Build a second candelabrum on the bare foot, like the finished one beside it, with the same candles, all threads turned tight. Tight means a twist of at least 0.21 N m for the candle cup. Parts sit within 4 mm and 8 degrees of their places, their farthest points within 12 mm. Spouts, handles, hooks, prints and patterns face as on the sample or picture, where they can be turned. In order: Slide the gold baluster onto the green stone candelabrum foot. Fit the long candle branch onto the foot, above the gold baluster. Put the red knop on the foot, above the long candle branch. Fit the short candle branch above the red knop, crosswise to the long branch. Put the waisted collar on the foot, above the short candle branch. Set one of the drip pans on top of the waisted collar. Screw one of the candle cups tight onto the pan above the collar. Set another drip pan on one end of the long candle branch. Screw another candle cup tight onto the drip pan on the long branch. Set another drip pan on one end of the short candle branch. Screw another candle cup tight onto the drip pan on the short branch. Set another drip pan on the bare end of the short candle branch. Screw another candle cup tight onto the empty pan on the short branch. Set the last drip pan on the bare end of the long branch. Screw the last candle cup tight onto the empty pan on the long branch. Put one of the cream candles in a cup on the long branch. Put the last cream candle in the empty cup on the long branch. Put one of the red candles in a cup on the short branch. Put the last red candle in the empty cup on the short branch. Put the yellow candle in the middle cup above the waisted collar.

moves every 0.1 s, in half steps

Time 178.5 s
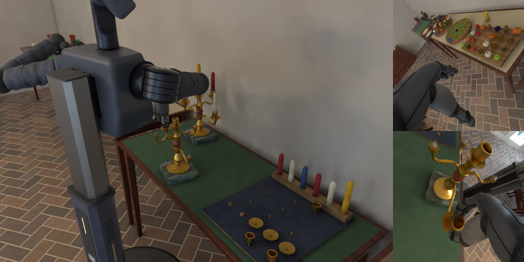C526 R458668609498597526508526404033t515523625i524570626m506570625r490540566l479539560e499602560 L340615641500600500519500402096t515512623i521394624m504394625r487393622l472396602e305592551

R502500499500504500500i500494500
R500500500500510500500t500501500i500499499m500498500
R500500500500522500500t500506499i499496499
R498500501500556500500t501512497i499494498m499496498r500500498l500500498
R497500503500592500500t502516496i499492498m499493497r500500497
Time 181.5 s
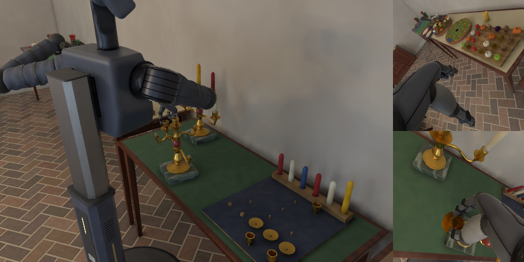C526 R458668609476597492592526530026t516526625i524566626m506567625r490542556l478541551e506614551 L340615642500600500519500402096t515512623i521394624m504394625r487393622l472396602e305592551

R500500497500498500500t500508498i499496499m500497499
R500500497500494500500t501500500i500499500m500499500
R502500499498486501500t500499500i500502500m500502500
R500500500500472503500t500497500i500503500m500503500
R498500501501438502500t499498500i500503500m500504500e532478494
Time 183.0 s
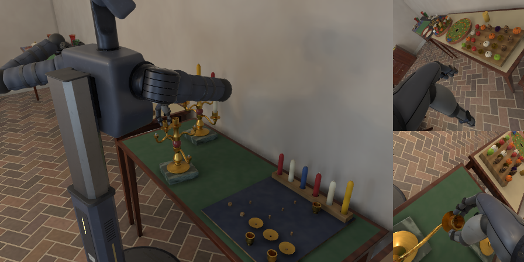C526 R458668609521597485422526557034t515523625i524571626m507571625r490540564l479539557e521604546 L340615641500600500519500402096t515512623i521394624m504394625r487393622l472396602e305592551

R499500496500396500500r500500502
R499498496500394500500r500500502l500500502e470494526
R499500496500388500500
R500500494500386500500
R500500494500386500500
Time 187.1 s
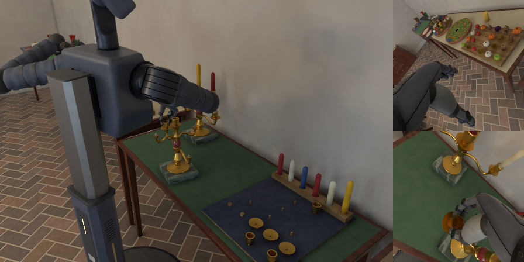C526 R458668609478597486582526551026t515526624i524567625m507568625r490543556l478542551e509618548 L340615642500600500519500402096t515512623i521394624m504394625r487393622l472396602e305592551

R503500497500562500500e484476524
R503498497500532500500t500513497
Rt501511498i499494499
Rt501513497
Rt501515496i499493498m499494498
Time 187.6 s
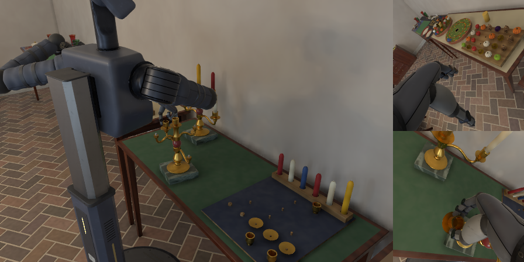C526 R458668609476597491591526533026t515526625i524566626m507567625r490543556l478542551e506615551 L340615642500600500519500402096t515512623i521394624m504394625r487393622l472396602e305592551

Rt501512497i499495498m499495498
Rt500504499i500498499m500498499
R502500499500494500500t500499500i500501500m501501500
R502500499500486500500t500498500i500502500m501502500
R500498500501472502500t500497500i500504500m500504500
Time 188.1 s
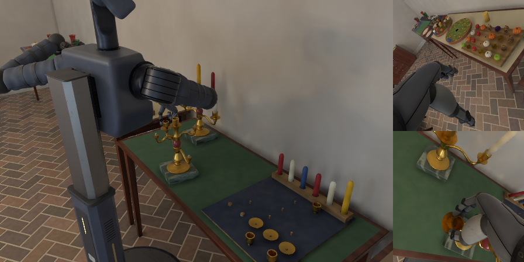C526 R458668609477597490589525539030t516524625i524568625m507569625r490543556l478542551e507614551 L340615641500600500519500402096t515512623i521394624m504394625r487393622l472396602e305592551

R498500501500438503500e532476494
R497500503498402501500m500502500e543482482
R497500503500384500500r500500503l500499503
R496498501501382502500i499501500r500499504
R496498501501382502500t500501500r500498507l501498506
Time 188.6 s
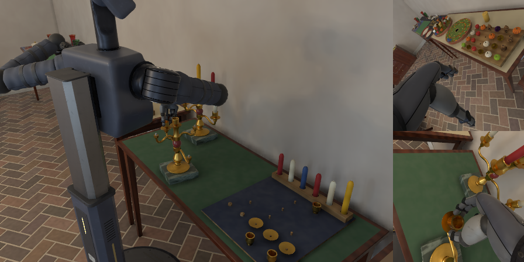C526 R458668609495596474521526594034t515522625i524571625m507571625r490542559l478541553e517609547 L340615641500600500519500402096t515512623i521394624m504394625r487393622l472396602e305592551

R494500500501382502500m499500500l500499503
R494500500501386502500r500499505
R497498500501390502500r500500502l500500502
R497500497500394500500i500499500r500500502
R497500497500396500500
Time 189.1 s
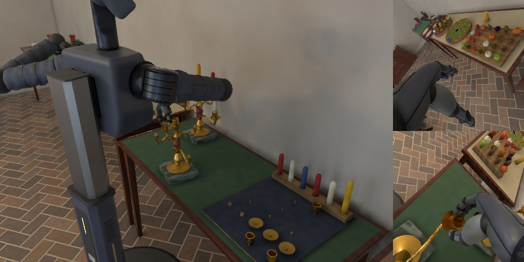C526 R458668609519596482430527566034t515523625i524571625m506571625r490540565l478540557e521604546 L340615641500600500519500402096t515512623i521394624m504394625r487393622l472396602e305592551

R497500497501396502500r500500501l501500502
R497498497501394502500
R499500496500390500500
R500500494500386500500
R502500496500382500500e455490533
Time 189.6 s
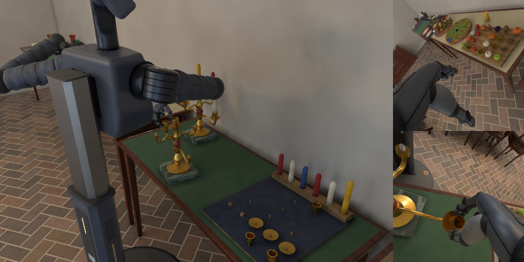C526 R458668609525597506407526475033t515523625i524571625m506571625r490540566l479540559e514604552 L340615641500600500519500402096t515512623i521394624m504394625r487393622l472396602e305592551

R502500496500380500500
R503500497500382500500e450502527
R503500497500382500500
R503500497500386500500
R504500499502398499500
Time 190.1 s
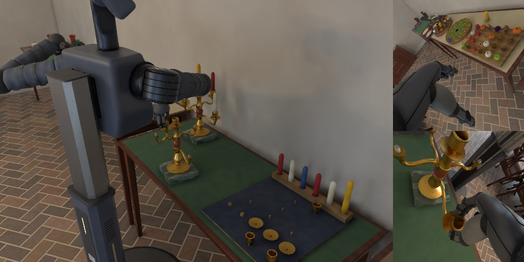C526 R458668609506597525478526406033t515523625i524571625m506571625r490540566l479540559e502602559 L340615641500600500519500402096t515512623i521394624m504394625r487393622l472396602e305592551

R504500499500422500500e481498508
R503498500500458500500
hold
hold
R500502500500502500500t500503500i500498500m500498500
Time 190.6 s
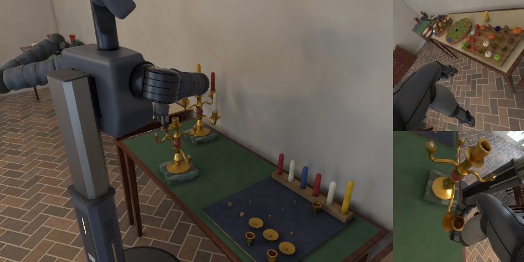C526 R458668609499597526504526403033t515523625i524571625m506571625r490540566l479540559e499602560 L340615641500600500519500402096t515512623i521394624m504394625r487393622l472396602e305592551

R500500500500506500500t500506500i500496500m500495500
R500500500500514500500i500496500
R499500498500526500500t499500500i500496500m500495500
R497500500500562500500t500507498i500498499m500497498
R496500501500598500500t502520494i499493498m500492497r500500498l500500498
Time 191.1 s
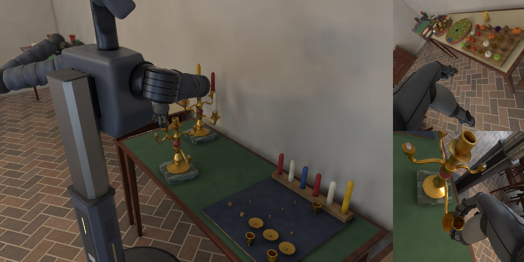C526 R458668609508597524470526408027t514526625i524567625m506568625r490540566l479540559e500604559 L340615641500600500519500402096t515512623i521394624m504394625r487393622l472396602e305592551

R497500503500614500500t504531489i498488496m500488495r500500497
R497500503500618500500t505531488i498486496m500485494l501500497
R498500504500620500500t505531488m499484494r500500497e545520467
R500500503502618499500i498486496r500500497l501501498
R501500504502618499500l500500498
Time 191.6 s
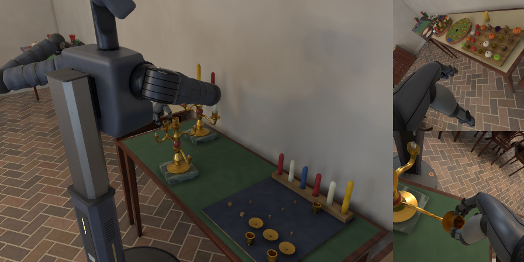C526 R457668609525597504405526484025t515528624i524567625m505569625r490540561l479540555e510610551 L340615641500600500519500402096t515512623i521394624m504394625r487393622l472396602e305592551

R501500504502618499500r500500497l500500498
R502500506502616499500
R503500503499614498500r500501497l500501498
R503500503499614498500
R503500503499614498500
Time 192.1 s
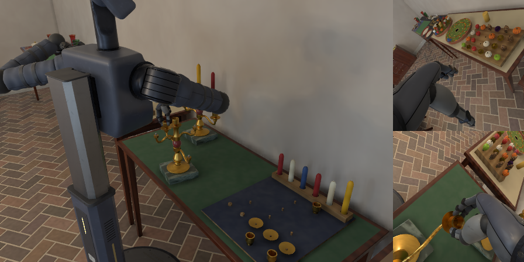C526 R458668609516597480440526576024t515528624i524567625m505568625r490541558l479541552e518616542 L340615641500600500519500402096t515512623i521394624m504394625r487393622l472396602e305592551

R504500502499616498500r500501498l500501498
R506500500499618498500
R506500500499618498500e471524506
R507500499499618498500r499502499
R506500498497614500500t510530489m500483493e461508522
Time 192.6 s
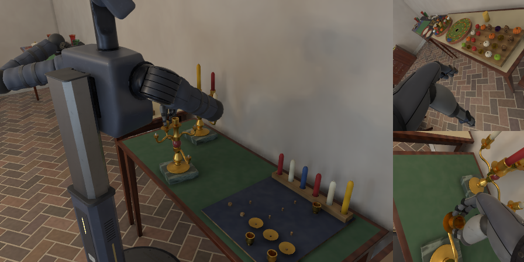C526 R457668609489597477538525589023t508529623i525565625m506569625r490543556l478542551e513623541 L339615642500600500519500402096t515512623i521394624m504394625r487393622l472396602e305592551

R507500496497606500500t513529489e476474536
R507500496497572497500t517529489e489466533
R503498497499530498500e494480518
R502498499t520529489i496486495
Rt521529488
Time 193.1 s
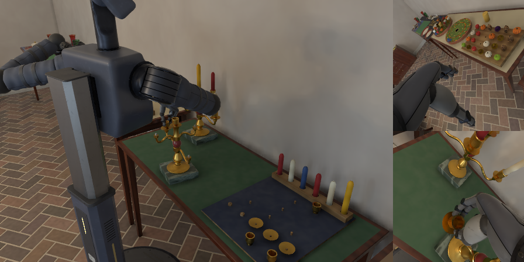C526 R458669609481597483571525566021t506530623i526565625m507567625r489543556l478542551e510619546 L340615642500600500519500402096t515512623i521394624m504394625r487393622l472396602e305592551

Rt518526491i496487496m499486495
Rt508511498i498495499m500494498
R500496500t500499500i500501500m500501500e501488507
Rt500498500i500502500m500502500e501488507
Rt500497500i500503500m500503500
Rt501497500i500503500m500504500
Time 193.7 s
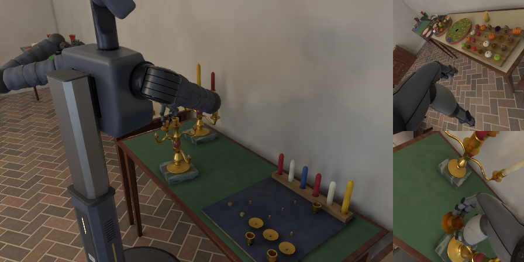C526 R458668609481597483571525566027t504527623i526568625m507569625r489543556l478542551e510617547 L340615641500600500519500402096t515512623i521394624m504394625r487393622l472396602e305592551

Rm500502500
Rt501498500i500502500
R500492500t505491501i499506500m500505500r500498504l500498504e504490505
R502480499t507492501r500499503l500499503e508478509
R510464494497502503500t507493501i498505500r500498507l501498506e519464507
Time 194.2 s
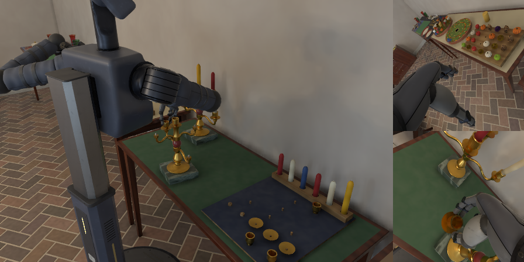C526 R458666609481597483571526565041t509519624i525575625m507575625r490542558l478540553e511615548 L340615641500600500519500402096t515512623i521394624m504394625r487393622l472396602e305592551

R524450485491502505500t505498501r500500504l501500503e534452503
R548438470485504510500r500499503l500500503e553444489
R569434454479504515500t502500500r500500502l500500502e569452467
R585436443478502521500r500500502e584448447
R595444435478500527500r500500502e588456428
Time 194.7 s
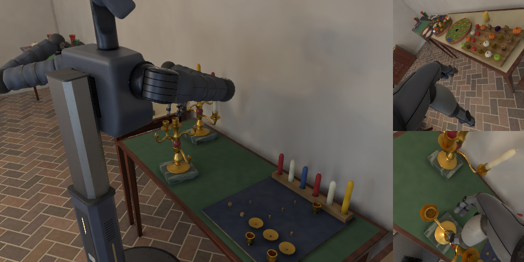C526 R471650600470591470569542558044t514517624i524577625m507577625r490541564l478540558e526602542 L340616642500600500519500402096t515512623i521394624m504394625r487393622l472396602e305592551

R599456429482496531500r500500502l501500501e586478403
R603474423487490534500l501500501
R603494420493486535500r500499501
R600510417497482534500
R596524418501480528500
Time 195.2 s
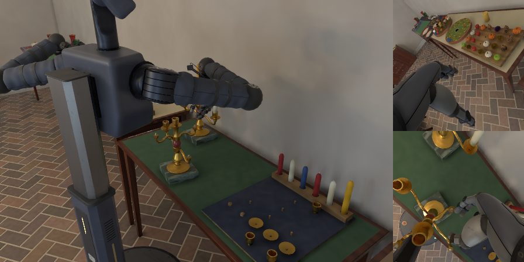C526 R498645579449574457547566559045t515517624i524577625m507577625r490540566l479540559e546601512 L340615641500600500519500402096t515512623i521394624m504394625r487393622l472396602e305592551

R592538419503478521500
R586548419505478515500
R580556418504478507500
R575560418506480500500
R572562418505480496500
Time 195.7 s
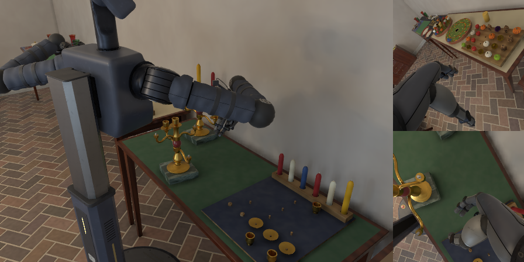C526 R521657557449570450526568568045t515517624i524577625m507577625r490540566l479540559e549604484 L340615641500600500519500402096t515512623i521394624m504394625r487393622l472396602e305592551

R569562415505480493500
R565564413502480490500
R563562410501482489500
R560560410500482487500
R557560407498480486500
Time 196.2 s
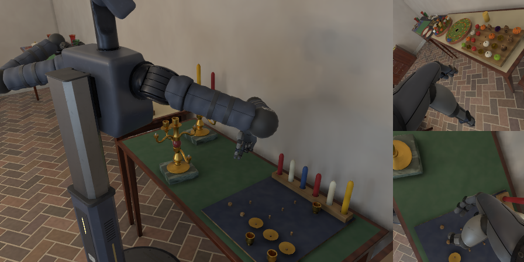C526 R540675533464575444519565574045t515517624i524577625m507577625r490540566l479540559e547603465 L340615641500600500519500402096t515512623i521394624m504394625r487393622l472396602e305592551

R552562403498480486500
R546566403497482487500
R539568401497484487500
R529570404498486488500
R520572409499490490500
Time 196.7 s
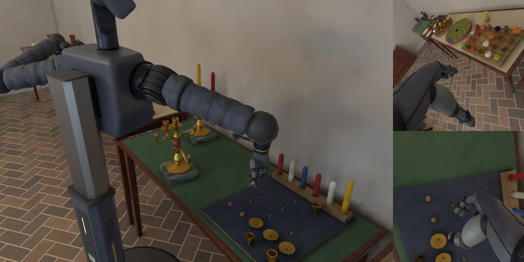C526 R553693507483576438515565575045t515517624i524577625m507577625r490540566l479540559e543600452 L340615641500600500519500402096t515512623i521394624m504394625r487393622l472396602e305592551

R509568421499494493500
R502558438499496496500
R496542459
R498526476
R498512488
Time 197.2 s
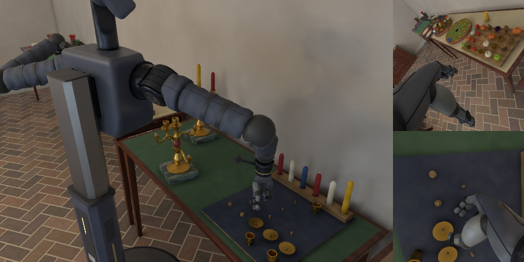C526 R554706492488576437514565575045t515517624i524577625m507577625r490540566l479540559e541601448 L340615641500600500519500402096t515512623i521394624m504394625r487393622l472396602e305592551

hold
hold
R499506496t500502500i500498500m500497500
R497514490t500505500i500495500m500495500
R494518484m500495500
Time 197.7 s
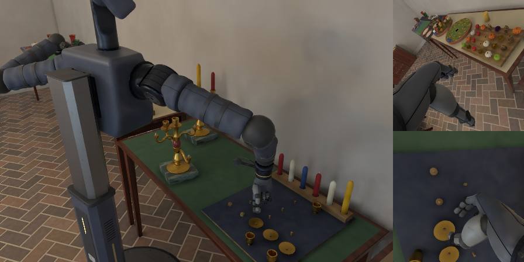C526 R554708490488576437514565575041t515519624i524575625m507574625r490540566l479540559e541601448 L340615641500600500519500402096t515512623i521394624m504394625r487393622l472396602e305592551

R496518483t500504500i500496500m500495500
R497518484t500504500i500496500m500495500
R497516487i500496500m500495500
R498510491t500504500i500496500m500495500
R500506494t500504500i500496500m500495500
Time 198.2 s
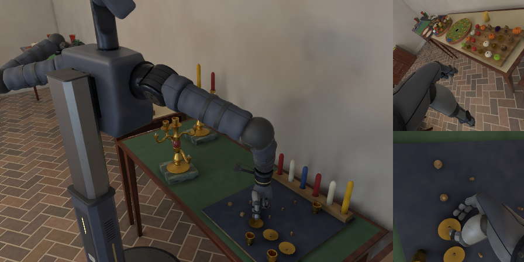C526 R553712487488576437514564575028t515524624i524568625m507566625r490540566l479540559e540602447 L340615641500600500519500402096t515512623i521394624m504394625r487393622l472396602e305592551

Rt500504500i500496500m500495500
R499502498t500504500i500496500m500495500
Rt500504500i500496500m500495500
R500500500t500504500i500496500m500495500
Rt500504500i500495500m500495500
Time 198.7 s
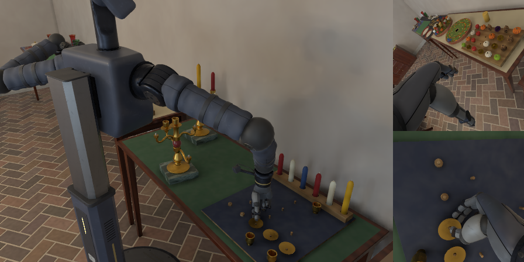C526 R553713486488576437514565575015t515530624i524562625m507559625r490540566l479540559e540602447 L340615641500600500519500402096t515512623i521394624m504394625r487393622l472396602e305592551

Rt500504500i500495500m500495500
Rt500505500i500495500m500494500
Rt500505500i500495500m500494500
Rt500505500i500495500
Rt500505500i500495500
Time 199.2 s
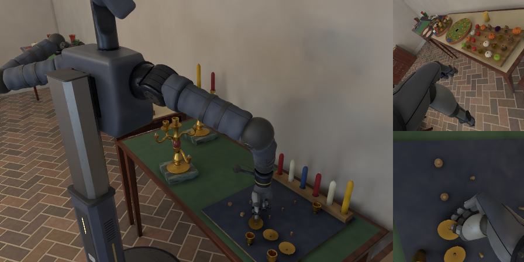C526 R553713486488576437514565575001t515537624i524555626m507551626r490540566l479540559e540602447 L340615641500600500519500402096t515512623i521394624m504394625r487393622l472396602e305592551

Rt500505500i500496500
Rt500503498i499499499m499497498
R500498500t501507497i499497498m499494497r500500498l500500499
R500490500t501511496i498496498m499492496r500500497l500500497
R500480503t501511496m499494497
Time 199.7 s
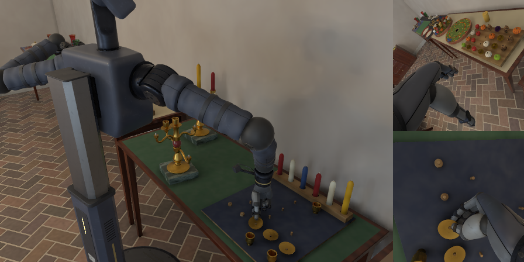C526 R553712486488576437514565575000t515538624i524552625m506550625r490540564l478540558e540602447 L340615641500600500519500402096t515512623i521394624m504394625r487393622l472396602e305592551

R498470513r500500497
R492462528r500500497l501501498
R489456549i499495498l501501498e509490511
R484450571500500503500r500501497l501501498
R481444589
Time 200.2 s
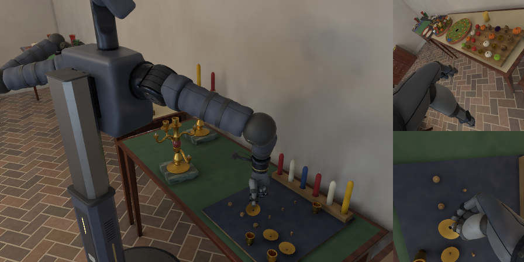C526 R550702496487577437514564575000t515539624i523552625m505549625r490540560l479541554e542599448 L340615641500600500519500402096t515512623i521394624m504394625r487393622l472396602e305592551

R478440598500500503500r500501497l500500498
R478438603500500503500
R476438604500500503500
R475440603498500504500r500501498l500501498
R475440603498500504500
